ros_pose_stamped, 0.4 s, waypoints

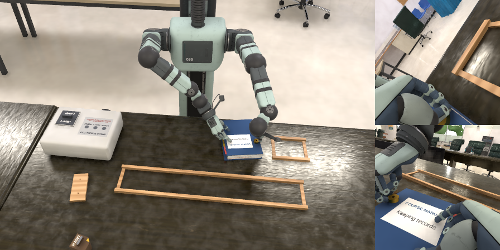R 492 143 44, -3 65 -76, 100 7 2, 34, tips 17 8 105, 14 73 106, 5 37 61, -8 34 54. L 522 276 49, -1 1 -100, 96 -27 -1, 0, tips 19 -37 101, 19 -45 104, 6 -48 105, -9 -36 47. Base. Camera 1559 -22 1170, -71 -1 -71, -2 100 0
right_pose: {position: {x: 0.4921, y: 0.1426, z: 0.0442}, orientation: {x: -0.637, y: -0.689, z: -0.240, w: 0.247}}
right_gripper: {position: 0.0343}
right_thumb: {thumb_x: 0.0169, thumb_y: 0.0079, thumb_z: 0.1049}
right_index: {index_x: 0.0143, index_y: 0.0730, index_z: 0.1058}
right_middle: {middle_x: 0.0055, middle_y: 0.0366, middle_z: 0.0612}
right_ring: {ring_x: -0.0082, ring_y: 0.0342, ring_z: 0.0541}
left_pose: {position: {x: 0.5216, y: 0.2759, z: 0.0486}, orientation: {x: -0.796, y: -0.605, z: 0.000, w: 0.008}}
left_gripper: {position: 0.0000}
left_thumb: {thumb_x: 0.0193, thumb_y: -0.0368, thumb_z: 0.1013}
left_index: {index_x: 0.0192, index_y: -0.0455, index_z: 0.1042}
left_middle: {middle_x: 0.0057, middle_y: -0.0481, middle_z: 0.1049}
left_ring: {ring_x: -0.0086, ring_y: -0.0361, ring_z: 0.0471}
base: {forward: 0.0000, left: 0.0000, turn_left: 0.000}

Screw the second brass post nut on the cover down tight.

right_pose: {position: {x: 0.4888, y: 0.1423, z: 0.0349}, orientation: {x: -0.638, y: -0.692, z: -0.228, w: 0.249}}
right_gripper: {position: 0.0383}
right_thumb: {thumb_x: 0.0122, thumb_y: 0.0047, thumb_z: 0.1046}
right_index: {index_x: 0.0126, index_y: 0.0733, index_z: 0.1057}
right_middle: {middle_x: 0.0054, middle_y: 0.0366, middle_z: 0.0605}
right_ring: {ring_x: -0.0082, ring_y: 0.0344, ring_z: 0.0536}
left_pose: {position: {x: 0.5254, y: 0.2665, z: 0.0487}, orientation: {x: -0.791, y: -0.612, z: -0.003, w: 0.001}}
left_gripper: {position: 0.0416}
left_thumb: {thumb_x: 0.0102, thumb_y: -0.0089, thumb_z: 0.1042}
left_index: {index_x: 0.0201, index_y: -0.0632, index_z: 0.1056}
left_middle: {middle_x: 0.0057, middle_y: -0.0642, middle_z: 0.1050}
left_ring: {ring_x: -0.0086, ring_y: -0.0336, ring_z: 0.0551}
base: {forward: -0.0001, left: 0.0001, turn_left: 0.000}
